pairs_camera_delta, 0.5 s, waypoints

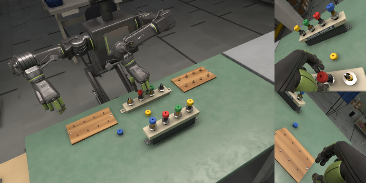R -331 68 866, 9 73 67, 67 46 -59, 25, tips 15 27 125, 23 66 125, 6 67 125, -10 41 66, -21 38 59. L 14 0 990, 10 74 66, -77 -36 52, 34, tips 15 -22 124, 23 -72 125, 6 -71 125, -10 -40 66, -21 -39 60. Base. Camera 743, -10 -74 -67

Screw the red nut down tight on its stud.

R: position x=+1 y=+0 z=+0 thumb thumb_x=+0 thumb_y=+0 thumb_z=+0 index index_x=+0 index_y=+0 index_z=+0 middle middle_x=+0 middle_y=+1 middle_z=+0 ring ring_x=+0 ring_y=+0 ring_z=+0 little little_x=+0 little_y=+0 little_z=+0 | L: position x=-1 y=+0 z=+0 rotation rx=-3.2 ry=-26.2 rz=-23.8 grip=-11 thumb thumb_x=+0 thumb_y=-6 thumb_z=+0 index index_x=+0 index_y=+6 index_z=+0 middle middle_x=+0 middle_y=+6 middle_z=+0 ring ring_x=+0 ring_y=+0 ring_z=+0 little little_x=+0 little_y=+0 little_z=-1 | base forward=+0 left=+0 turn_left=+0.0
